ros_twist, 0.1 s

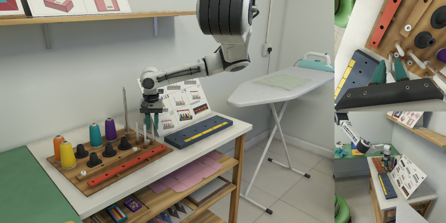R 693 -286 898, 0 0 -100, 93 37 0, 26. Base. Camera 176 641 1396, 40 -84 -38, -91 -42 -2

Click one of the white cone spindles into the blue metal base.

twist: {linear: {x: -0.001, y: -0.001, z: -0.012}, angular: {x: 0.00, y: 0.00, z: 0.00}}
gripper: {position: 0.026}
cmd_vel: {linear: {x: 0.000, y: 0.000}, angular: {z: 0.00}}
